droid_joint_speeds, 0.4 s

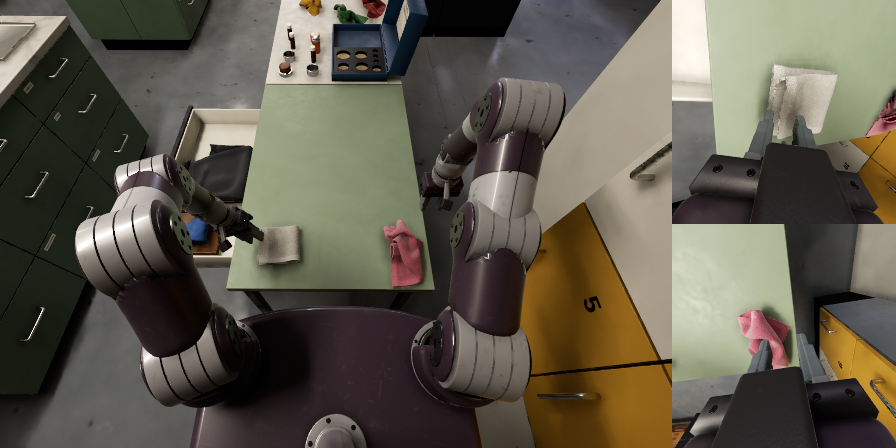R joints 11 65 -21 108 0 27 -13, 491 -275 295, 0 0 -100, 3 -100 0, 38. L joints 22 42 60 54 39 38 -55, 435 250 200, 4 -40 -92, 2 -92 40, 30. Torso joints 838. Base. Head 0 60. Camera 10 0 1024, 50 0 -87, 0 -100 0

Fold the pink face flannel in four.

[0.00, 0.00, 0.00, 0.00, 0.00, 0.00, 0.00, 0.60, -0.19, -0.50, 0.07, 0.37, -0.37, -0.30, 0.13, 0.64, 0.000, 0.000, 0.000, 0.000, 0.00, 0.00]
